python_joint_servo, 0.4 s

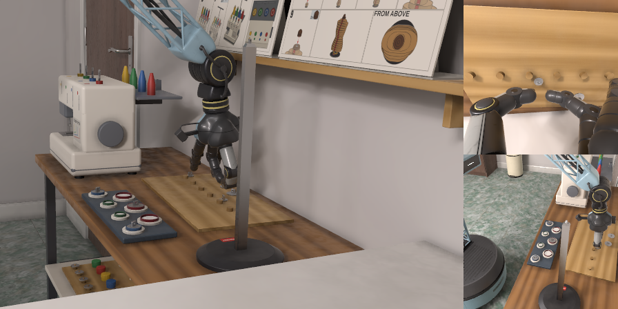R joints 7 65 18 69 -19 40 -80, 938 61 48, 16 7 -99, -7 100 6, 15, tips 0 -20 157, 30 124 157, 0 18 160, -30 124 157. Torso joints 504. Camera 507 -1286 418, 31 93 -21, 95 -31 4
arm.servo_j([0.116, 1.129, 0.306, 1.203, -0.327, 0.693, -1.404])
arm.gripper.move(0.015)
arm.move_thumb(0.000, -0.020, 0.157)
arm.move_index(0.030, 0.124, 0.157)
arm.move_middle(0.000, 0.018, 0.160)
arm.move_ring(-0.030, 0.124, 0.157)
torso.move(0.504)

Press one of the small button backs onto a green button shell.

arm.servo_j([0.114, 1.132, 0.304, 1.204, -0.328, 0.685, -1.401])
arm.move_thumb(0.000, -0.020, 0.158)
